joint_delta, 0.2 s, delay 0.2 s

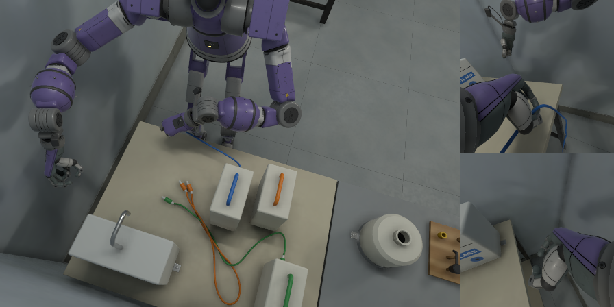R joints 76 57 -41 83 63 -64 75, 621 -342 881, 16 59 -79, 68 -64 -34, 12, tips 17 28 106, 17 66 108, 6 44 74, -10 40 66. L joints 66 27 -63 122 49 -65 24, 351 -95 838, -22 -24 -95, -54 84 -9, 0, tips 17 -41 107, 19 -51 108, 7 -45 63, -10 -43 55. Torso joints 392. Base. Camera 864 159 1840, -41 -2 -91, -16 99 5

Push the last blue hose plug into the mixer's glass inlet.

R500500500500500500500501t500500500i500500500m500500500r500500500 L501499499500499499501501t502492495i502507495m500500501r500501501
